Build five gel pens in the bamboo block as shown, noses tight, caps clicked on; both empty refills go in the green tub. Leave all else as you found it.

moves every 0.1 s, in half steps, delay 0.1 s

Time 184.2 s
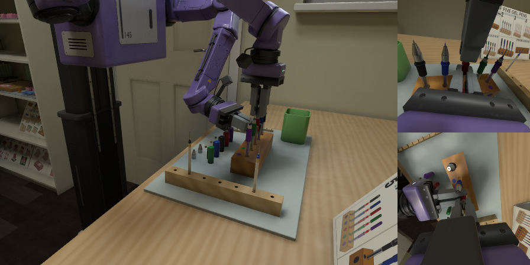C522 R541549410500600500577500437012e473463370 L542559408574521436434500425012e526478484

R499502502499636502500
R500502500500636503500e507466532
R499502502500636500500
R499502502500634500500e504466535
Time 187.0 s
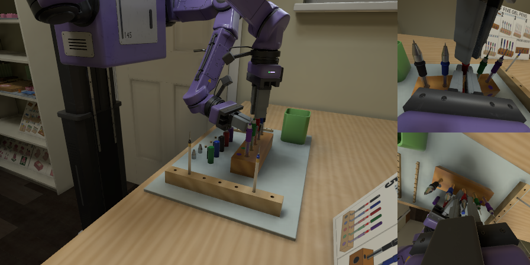C522 R541549410500600500526500403020e474457375 L542559408574521436434500425012e526478484

R500500500500364500500
R500500500500364500500e496538478
R500502500502364501500
R500500500502364501500e495542479
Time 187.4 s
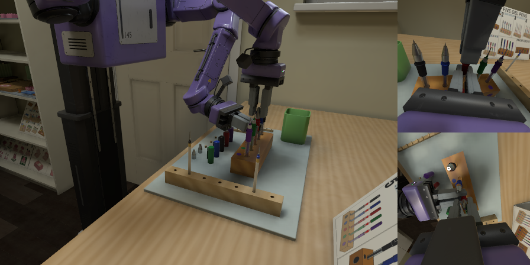C522 R541549410500600500589500454020e473463370 L542559408574521436434500425012e526478484

R500500500500364500500
R500500500501364498500e496536485
R500500500501364498500e498540486
R500500500500364500500
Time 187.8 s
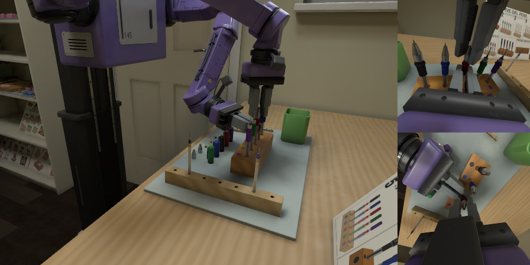C522 R541549410500600500594500535020e472470367 L542559408574521436434500425012e526478484

R500500500500364500500e495536489
R500500500500366500500
R500500500500366500500e496534492
R500500500501376498500
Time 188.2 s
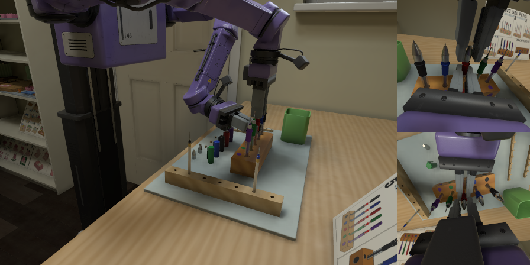C522 R541549410500600500537500593020e472477365 L542559408574520436434500425012e526478484

R499502502500396500500
R500500500500428500500e498520496
R500500500500460500500
hold
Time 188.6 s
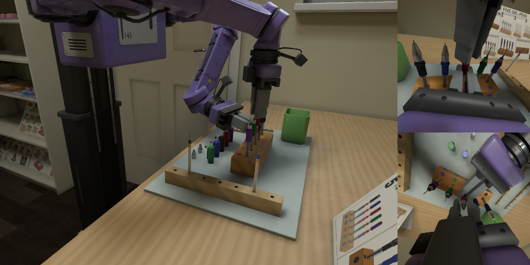C522 R541549410500600500478500598020e471481364 L542559408574521436434500425012e526478484

hold
hold
R500498500500502500480
hold
hold
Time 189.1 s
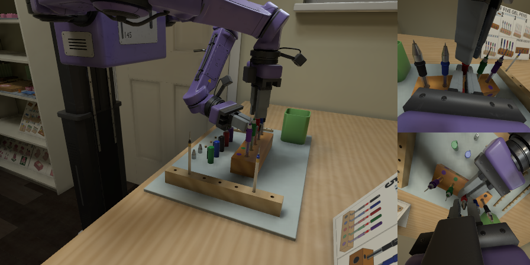C522 R541549410500600500475500597018e471482364 L542559408574521436434500425012e526478484

hold
R500500500500504500500
R499500502500542500500
R499500502500586500500e504478505
R499500502500622500500
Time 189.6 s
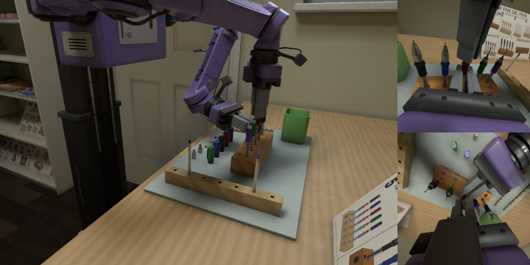C522 R541549409500600500481500598011e471481364 L542559408574521436434500425012e526478484

R500500500500634500500e502474504
R500500500500636500500
R500500500500636500500
R500502500500636500500e505468511
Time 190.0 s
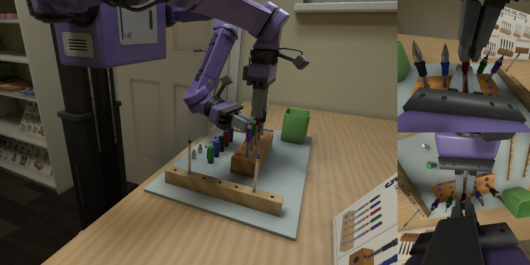C522 R541549410500600500555500583011e472476365 L542559408574520435434500425012e526478484

R500500500500636500500
R500500500500636500500
R500500500500636500500e506462516
R499500502499636502500
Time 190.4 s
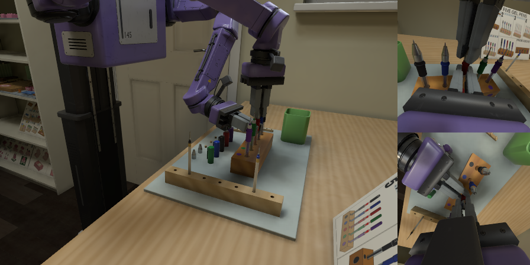C522 R541549410500600500599500515011e472470367 L542559408574521436434500425012e526478484

R500500500499636502500e503468517
R500500500499636502500
R500500500500636500500
R500500500500636500500e505460528
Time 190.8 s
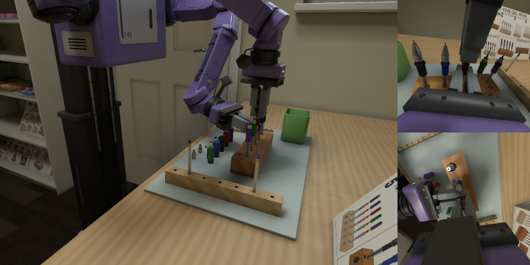C522 R541549410500600500577500437011e473463370 L542559408574520435434500425012e526478484

R499500502500636500500
R499500502499634502500e505464531
R499500502499634502500
R499500502500636500500e506464536
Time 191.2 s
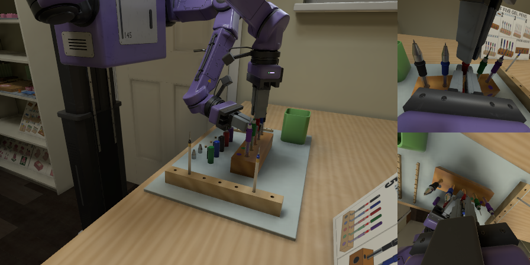C522 R541549410500600500505500400011e474456376 L542559408574520436434500425012e526478484

R499500502500636500500
R499500502500636500500
R499500502500636500500e504468547
R499500502500636500500
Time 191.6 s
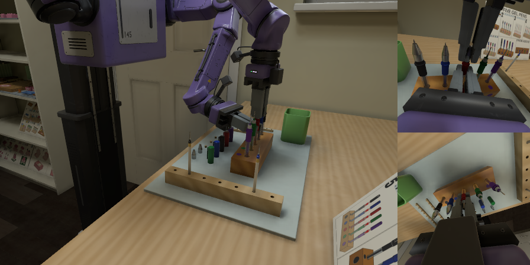C522 R541549409500600500429500429011e475449383 L542559408574520436434500425012e526478484

R499500502500634500500
R499500502500614500500
R499500502499590502510e504486532
R499500502500554500509
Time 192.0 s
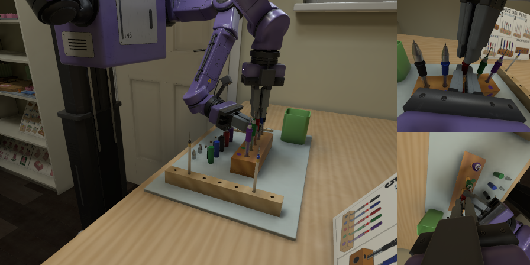C522 R541549409500600500400500502011e476444392 L542559408574520436434500425012e526478484

R501498498500520500500
R501500498500464500500 L500500500
R500500500500412500500
R500500500500376500500
